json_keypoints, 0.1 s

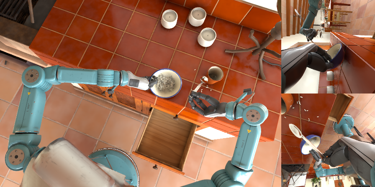R 565 -266 1069, 29 96 -6, -47 9 -88, 0, tips 16 37 124, 23 51 126, 4 50 125. L 611 -77 955, 68 -31 -67, 17 95 -26, 0, tips 17 -42 123, 23 -55 124, 4 -56 125. Camera 305 -156 1857, 24 10 -97, 37 -93 -1
{"right": {"points": [530.7, -380.9, 1075.3, 570.0, -267.1, 1077.4, 560.5, -265.3, 1059.8], "thumb": [16.0, 36.6, 124.3], "index": [22.8, 50.5, 125.8], "middle": [4.1, 49.6, 124.5]}, "left": {"points": [529.5, -40.3, 1035.9, 612.3, -67.8, 952.8, 608.8, -86.8, 958.1], "thumb": [17.0, -42.0, 123.5], "index": [23.4, -54.9, 124.3], "middle": [4.4, -56.5, 124.6]}}

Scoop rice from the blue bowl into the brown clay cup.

{"right": {"points": [512.3, -382.8, 1068.5, 533.2, -264.2, 1070.5, 524.4, -264.0, 1052.6], "thumb": [16.7, 54.5, 117.4], "index": [20.5, 40.4, 121.7], "middle": [4.6, 43.1, 120.9]}, "left": {"points": [529.4, -40.4, 1035.9, 612.3, -68.0, 953.0, 608.8, -87.0, 958.3], "thumb": [24.6, -71.1, 108.4], "index": [19.4, -35.9, 114.5], "middle": [4.9, -43.8, 117.7]}}
